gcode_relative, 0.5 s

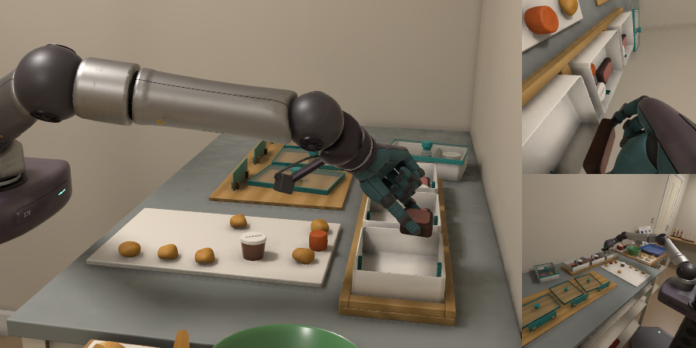R 802 -42 954, 70 -3 -72, 2 100 -2, 47, tips 15 4 125, 15 88 126, 7 44 69, -10 41 61, -21 40 55. Base. Camera 800 -1045 1322, -21 93 -30, 97 22 0

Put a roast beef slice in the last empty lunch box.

G91 G1 X3.8 Y-0.4 Z-18.7 A0.6 B-0.4 C0.8 S32.5
